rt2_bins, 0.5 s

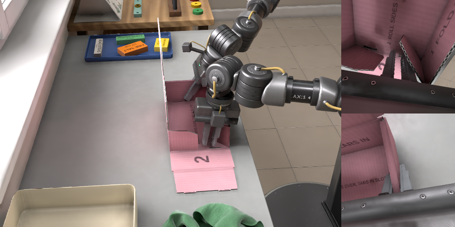R 469 -115 24, 52 -3 -85, -5 -100 0, 9. L 445 118 26, 16 -1 -99, -99 6 -16, 13. Base. Camera 632 1035 775, -8 -81 -58, -99 11 -3

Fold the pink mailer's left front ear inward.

0 128 128 128 128 128 128 239 111 102 128 128 130 128 224 128 128 128
